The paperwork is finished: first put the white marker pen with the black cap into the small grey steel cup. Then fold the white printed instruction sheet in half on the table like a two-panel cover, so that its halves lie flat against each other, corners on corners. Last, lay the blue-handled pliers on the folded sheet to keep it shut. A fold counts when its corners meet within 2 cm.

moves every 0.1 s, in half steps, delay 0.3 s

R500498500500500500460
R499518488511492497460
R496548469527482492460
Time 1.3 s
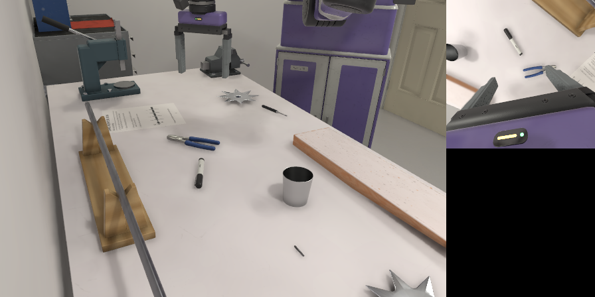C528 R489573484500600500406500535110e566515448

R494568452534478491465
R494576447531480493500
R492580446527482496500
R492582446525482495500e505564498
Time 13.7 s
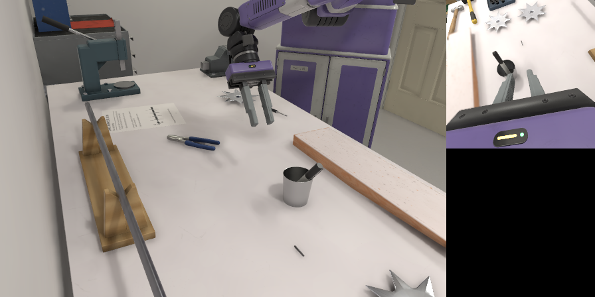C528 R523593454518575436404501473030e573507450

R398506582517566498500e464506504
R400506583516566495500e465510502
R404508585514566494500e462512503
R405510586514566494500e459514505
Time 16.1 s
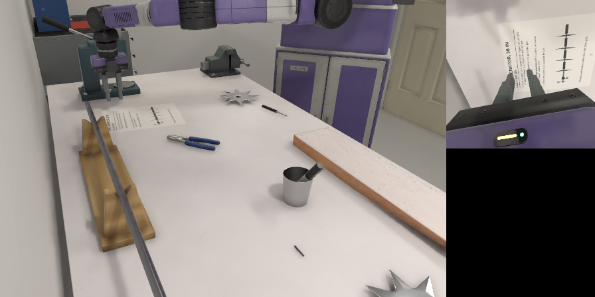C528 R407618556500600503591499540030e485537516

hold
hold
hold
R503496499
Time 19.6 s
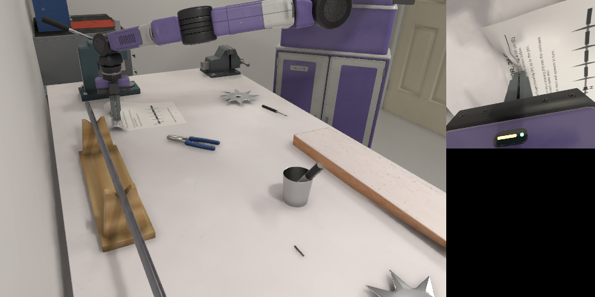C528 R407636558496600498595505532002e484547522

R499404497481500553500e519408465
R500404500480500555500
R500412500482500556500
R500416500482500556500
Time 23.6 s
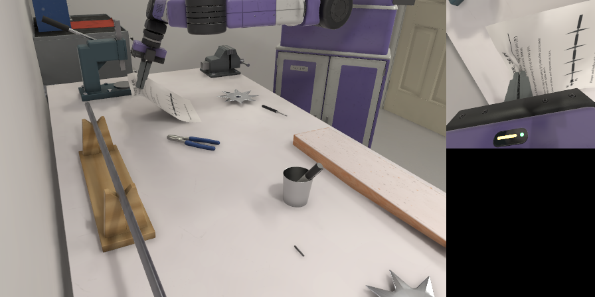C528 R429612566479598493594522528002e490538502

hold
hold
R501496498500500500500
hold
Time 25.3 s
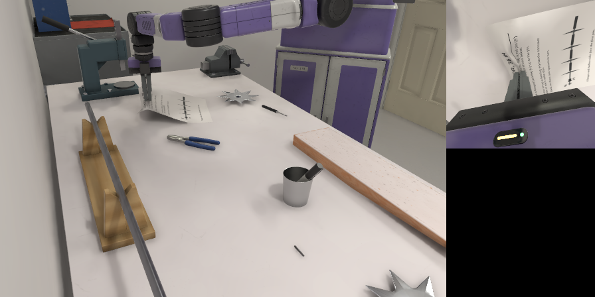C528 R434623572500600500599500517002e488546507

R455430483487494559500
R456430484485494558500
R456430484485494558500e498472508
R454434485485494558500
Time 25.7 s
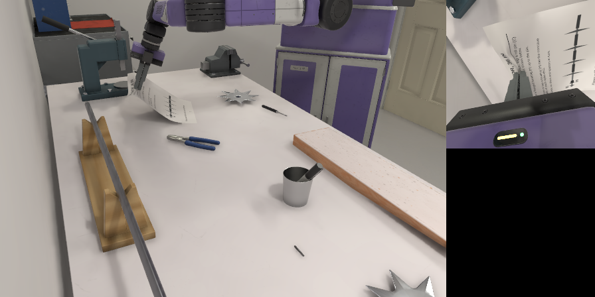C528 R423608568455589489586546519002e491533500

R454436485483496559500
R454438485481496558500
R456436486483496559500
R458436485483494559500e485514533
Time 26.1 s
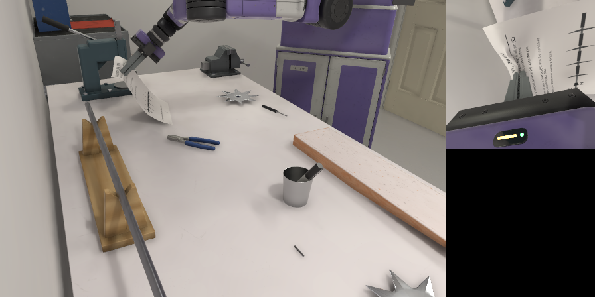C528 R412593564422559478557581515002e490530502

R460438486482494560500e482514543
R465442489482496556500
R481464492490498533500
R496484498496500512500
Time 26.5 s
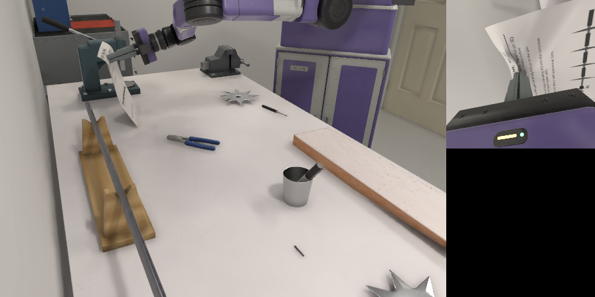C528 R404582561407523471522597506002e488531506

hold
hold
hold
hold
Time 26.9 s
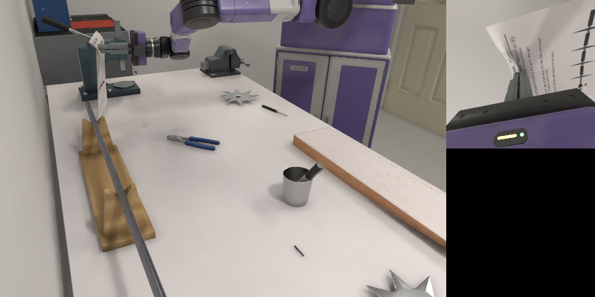C528 R399574560405495468495600498002e486534512

hold
hold
hold
hold
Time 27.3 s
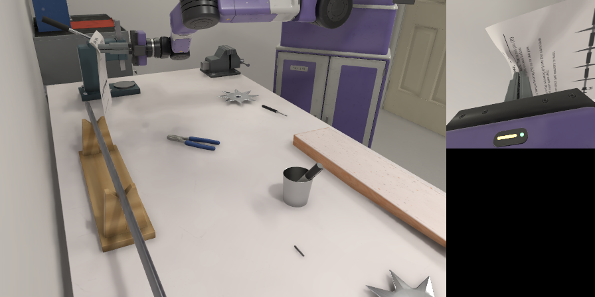C528 R399574560405495468495600498002e486534512

hold
R505500503
R525516509
R548532516
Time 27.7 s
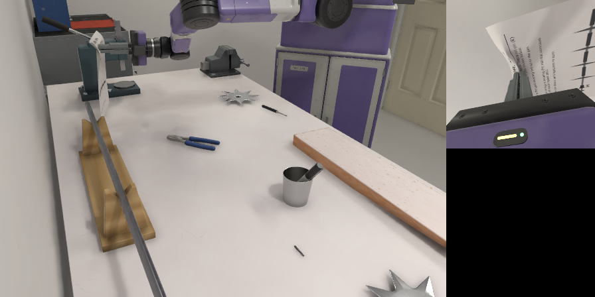C528 R399574560405495468495600498002e486534512

R568534522e495524513
R581530527e495526518
R584526530502498496500e495526518
R580526528502498492500e496524516
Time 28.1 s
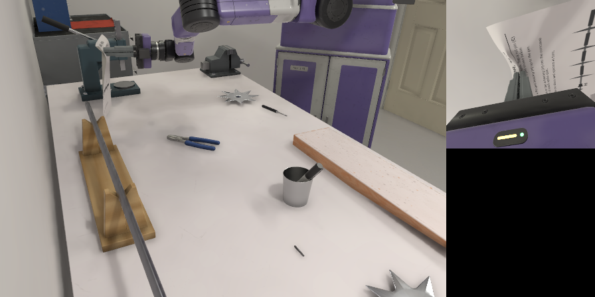C528 R404578562405495468495600498002e486537512

R568534522506500480500e501524503
R552536518509500473500e503516495
R529522509508498481500
R510506503
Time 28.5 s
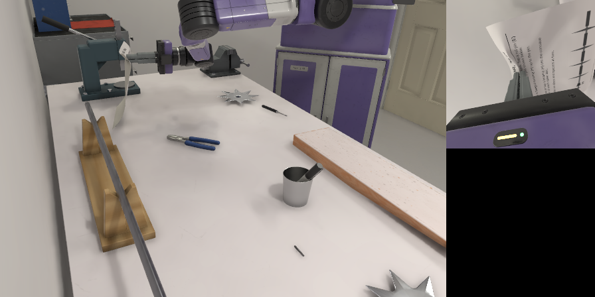C528 R421585567405498468499600499002e485542516

hold
hold
hold
R506512501508502477500
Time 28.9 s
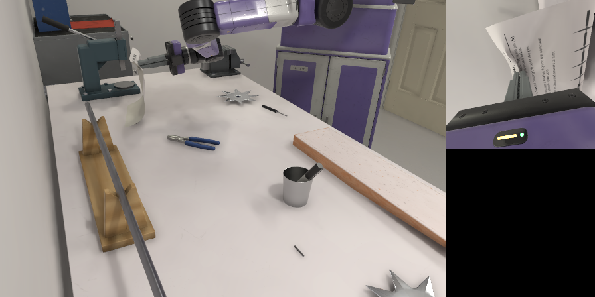C528 R428590570406512468512599504002e486545515

R512526504516502452500
R513530505518502444500
R512532507518504444500e515488458
R513532505518504444500
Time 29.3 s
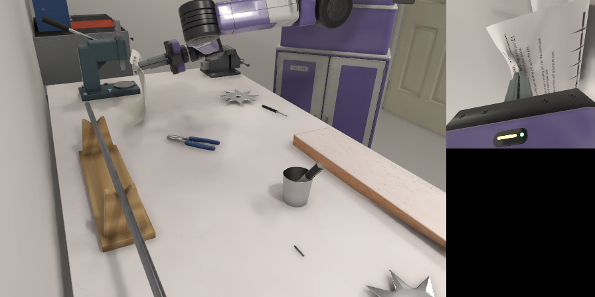C528 R429593570410531470529595510002e487544510

R512530504518504444500
R510532503518504444500
R511532506516504443500
R511534506516506443500
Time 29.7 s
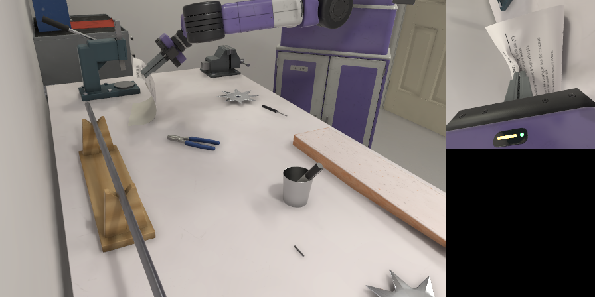C528 R432600571427565477562576519002e489543504

R509536505515508445500
R509542505515510445500
R509548505513512446500
R509560505509514457500
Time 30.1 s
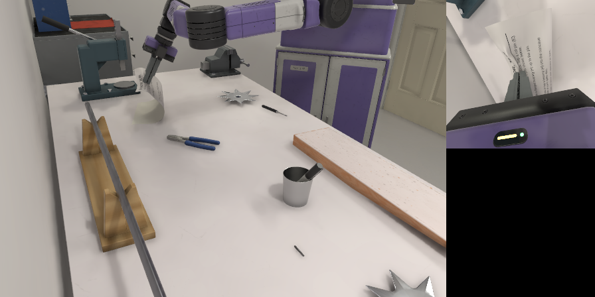C528 R433609572466594491591535523002e491546501

R509566505506514471500e495532527
R508542502503510486500
R503510499
hold
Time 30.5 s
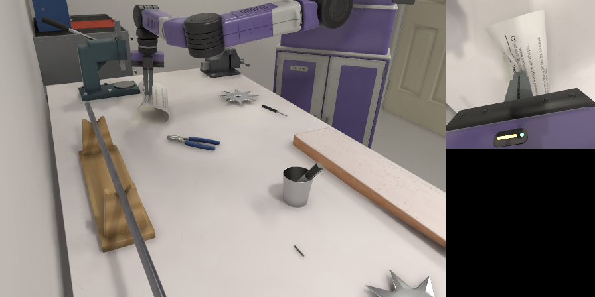C528 R435620573497600499599504516002e490552506

hold
hold
R488512519500516500500
R475522534500530500500
R484516526500522500500
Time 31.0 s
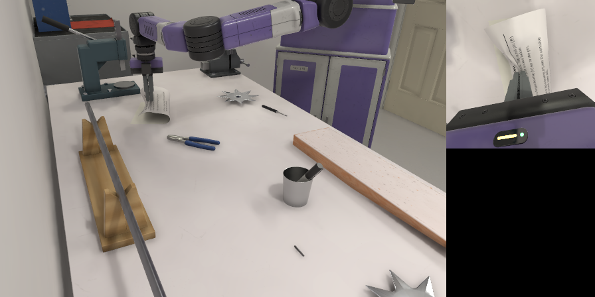C528 R435624573500600500599500513002e489554507

R496502507
hold
hold
hold
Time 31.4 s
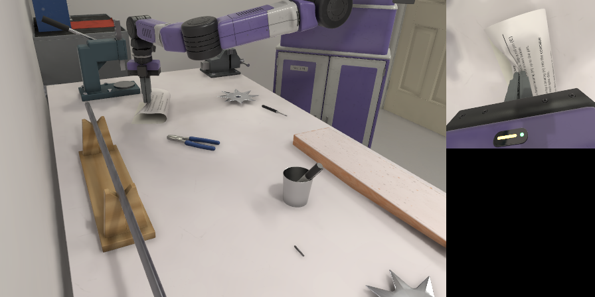C528 R432628578501600500600499498002e488555514

R477506497499492502500
R456518493500486500500
R463528494501490498500
R477534497501496498500
R491532500500500496500
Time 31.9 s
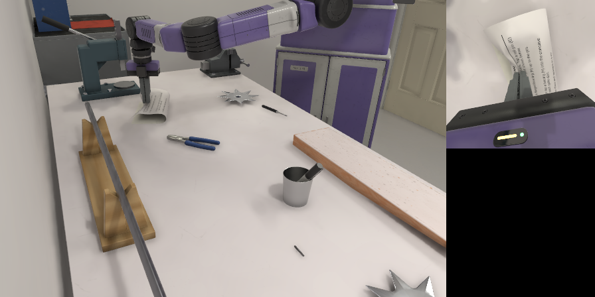C528 R429628577500600500600500501002e487555515

R497526501500500491500
R500512500500500482500
R503502499500500475506
R504500500501500480500
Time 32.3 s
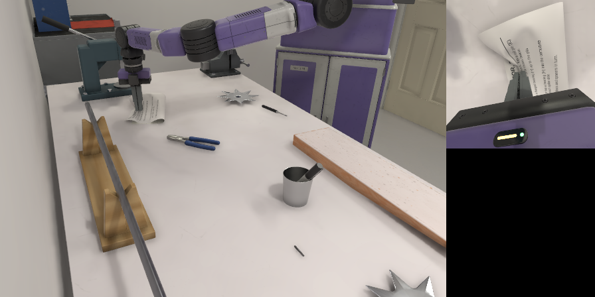C528 R423636577503600500600497505002e486559522

R506500501500500491520
R512500499498500499500
R519502499498500504520
R523502499500500509500e505504448
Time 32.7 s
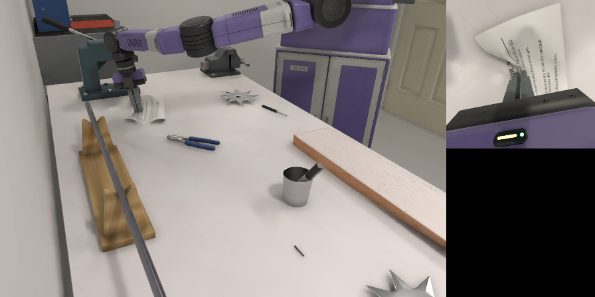C528 R423637577519598501598481505015e484558534

R525504500499500511521
R529502501500500509500
R527504501501500507521
R527502501500500504500
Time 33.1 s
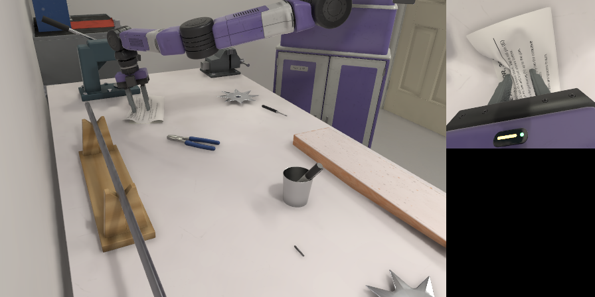C528 R427636577514599501599486505051e486558525

R527502501499500502525
R530502502499500502500
R530504500500500504500
R521506500500500509500
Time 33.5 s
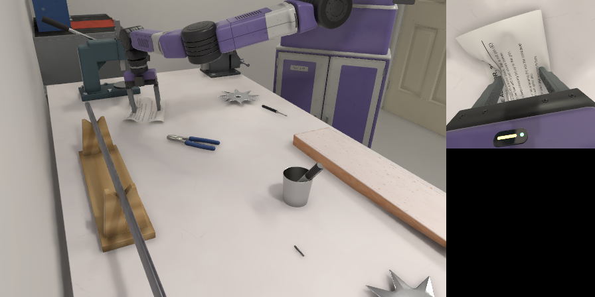C528 R431636577508600501600492505082e487560518

R512506499500500509500
R504504500500500504500
R503498499499498502504
R507474499500490500500e497482494
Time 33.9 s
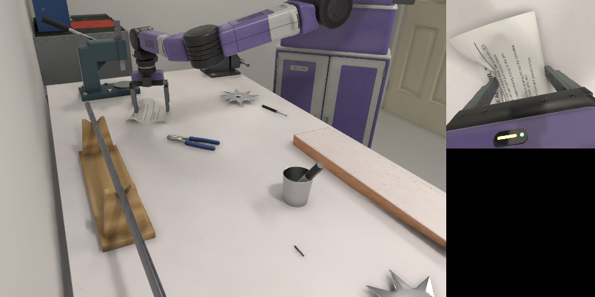C528 R436637577501600500600499505106e490561512

R512448499500478500500
R520456501500454500500
R528480503500432500500
R530492502500422500500e509514487
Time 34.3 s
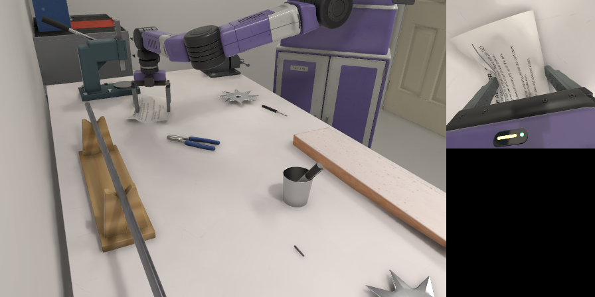C528 R436635577500600500600500509109e490560511

R531492501500418500500e507508488
R531494501500418500500
R530494502501420498500
R528496503501422498500
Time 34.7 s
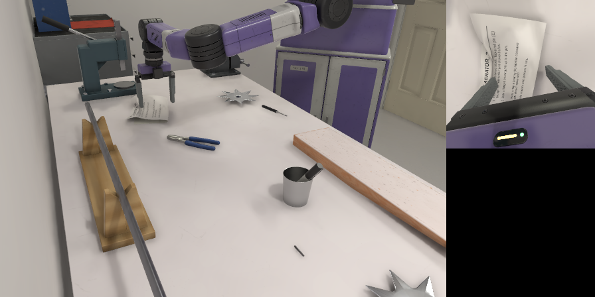C528 R441630578499600500585500552110e491560508

R524504501498424499500
R515520501500428500500e509524500
R506532501500438500500
R502534501500462500500
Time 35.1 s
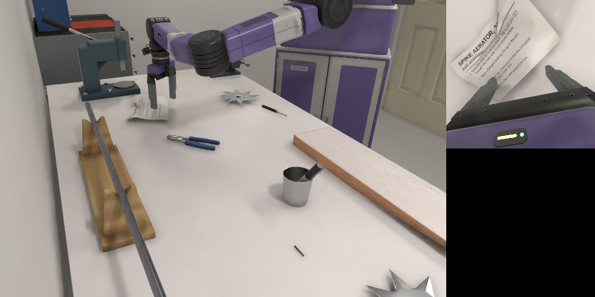C528 R448629578500600500539500592110e493564506

R502532501500486500500
R501518498
hold
hold
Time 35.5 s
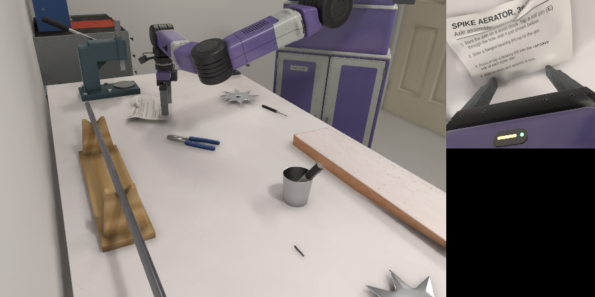C528 R449635578500600500496500600110e495570506

hold
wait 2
R503464499500500500490
R505428494500500500490
R516420465500506500490e503460461
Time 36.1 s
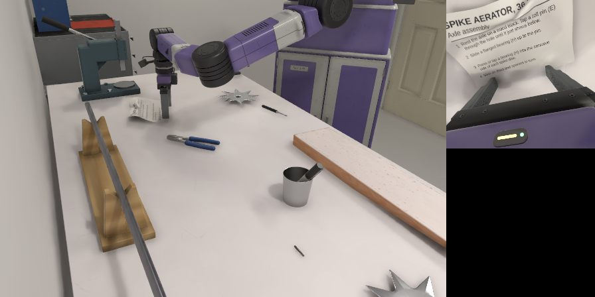C528 R449637578500600500495500600110e495572506

R531430433500510500480
R540446410500514500500e539470412
R547464402501518498500e547456405
R548476399499518497500e556460405
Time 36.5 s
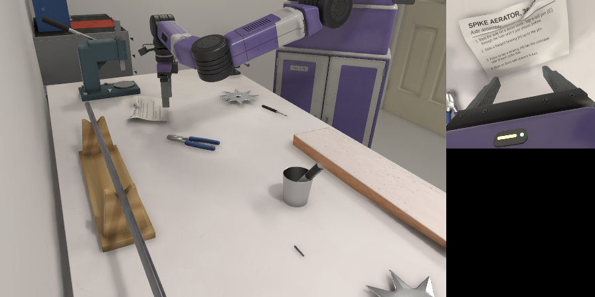C528 R453622570499600500498500600080e497565498

R550482395498518499500
R549486394498518499500
R549490394499518497500
R548496396501518498500
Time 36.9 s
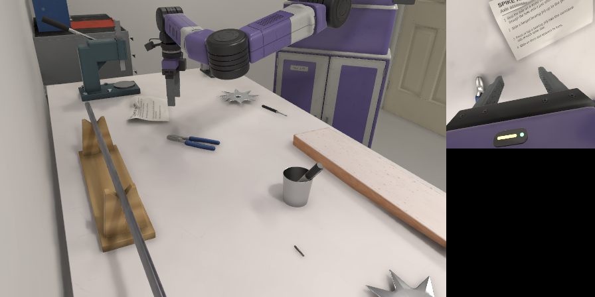C528 R461617551499600500510500600080e505558482

R547504398500520500500e592494437
R547520402498520499500
R540532415498516499500
R523522451498510499500
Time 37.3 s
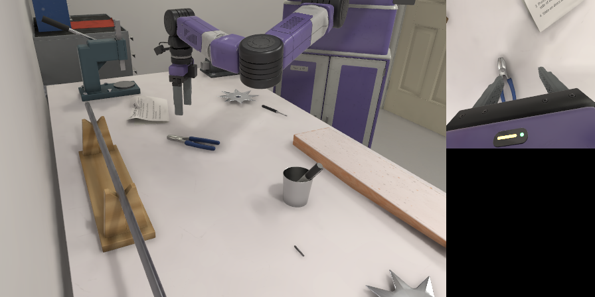C528 R472616527499600501524499597080e524558465

R508506484
hold
hold
R499496502
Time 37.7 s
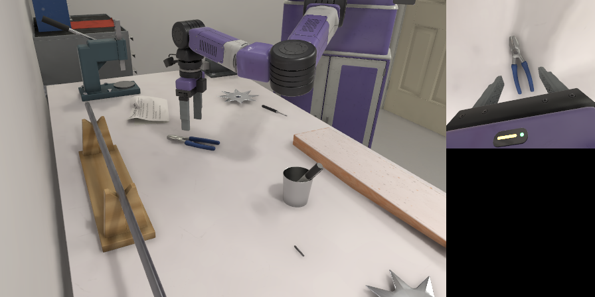C528 R478621513500600500534500594080e541559456

hold
R499496502
R496496503
hold
hold
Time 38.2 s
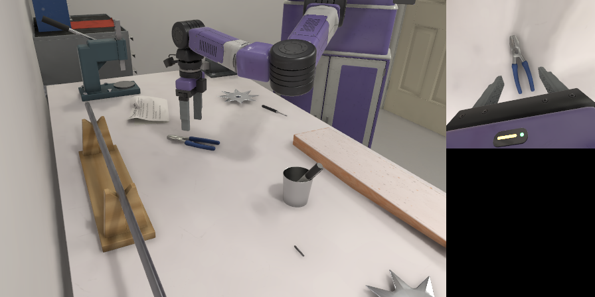C528 R478621513500600500534500594080e541559456

hold
R503524499
R503550499
R502558501
R500554500502498501500
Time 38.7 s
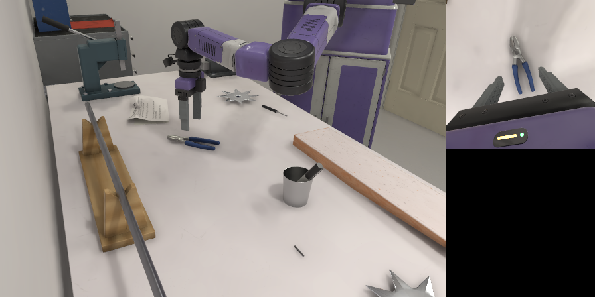C528 R478621513500600499534501594080e541560456

R500544500e507520504
R503530499
R502514501
hold
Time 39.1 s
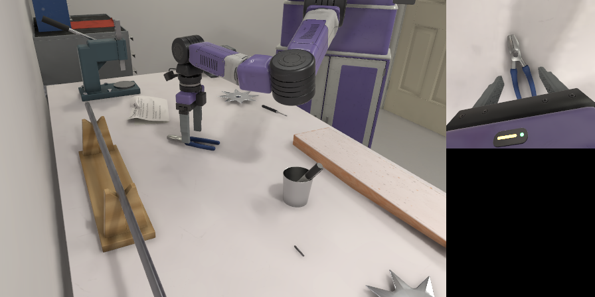C528 R478634513500600500533500594080e543567457

hold
hold
hold
hold
